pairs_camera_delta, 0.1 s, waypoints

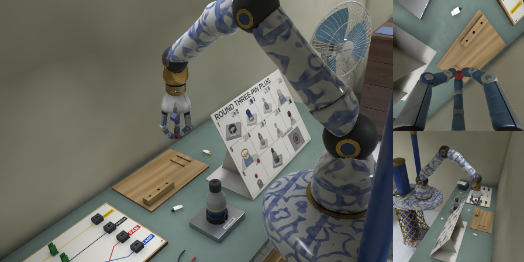R -63 8 1161, -2 83 56, -86 -30 42, 13, tips 0 -13 147, 13 8 147, -13 7 147. Base. Camera 795, -8 -86 -51

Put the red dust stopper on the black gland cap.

position x=+17 y=+15 z=-28 rotation rx=-0.4 ry=+1.1 rz=+0.1 grip=-12 thumb thumb_x=+0 thumb_y=+8 thumb_z=-4 index index_x=-11 index_y=-6 index_z=-6 middle middle_x=+11 middle_y=-6 middle_z=-6 | base forward=+0 left=+0 turn_left=+0.0
